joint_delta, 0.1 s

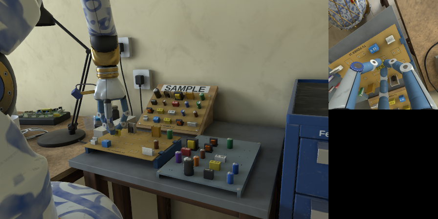R joints -17 39 14 94 -11 49 5, 505 230 54, 0 0 -100, 86 51 0, 7, tips 0 -13 146, 7 4 145, -11 8 146. Torso joints 511. Base. Camera -13 -245 277, 84 49 -24, 49 -87 -5

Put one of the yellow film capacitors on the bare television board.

R497506500501500492503493t500506497i495498497m508494495 B500500500
